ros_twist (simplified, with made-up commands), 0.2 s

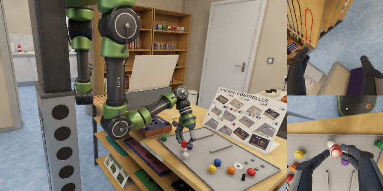R 400 -310 889, 0 -1 -100, 2 100 -1, 25, tips 0 -21 145, 12 21 146, -12 21 147. L 165 595 941, 16 53 -83, -85 -36 -39, 126, tips 0 75 145, 12 -74 147, -12 -74 147. Base. Camera -236 -837 1366, 55 78 -29, 82 -57 4

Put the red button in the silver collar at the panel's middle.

right_twist: {linear: {x: 0.032, y: 0.226, z: 0.035}, angular: {x: -0.01, y: -0.01, z: 0.61}}
right_gripper: {position: 0.010}
right_thumb: {thumb_x: 0.000, thumb_y: 0.000, thumb_z: 0.000}
right_index: {index_x: 0.000, index_y: 0.000, index_z: 0.000}
right_middle: {middle_x: 0.000, middle_y: 0.000, middle_z: 0.000}
left_twist: {linear: {x: 0.000, y: 0.000, z: 0.000}, angular: {x: 0.00, y: 0.00, z: 0.00}}
left_gripper: {position: 0.126}
left_thumb: {thumb_x: 0.000, thumb_y: 0.000, thumb_z: 0.000}
left_index: {index_x: 0.000, index_y: 0.000, index_z: 0.000}
left_middle: {middle_x: 0.000, middle_y: 0.000, middle_z: 0.000}
cmd_vel: {linear: {x: 0.000, y: 0.000}, angular: {z: 0.00}}
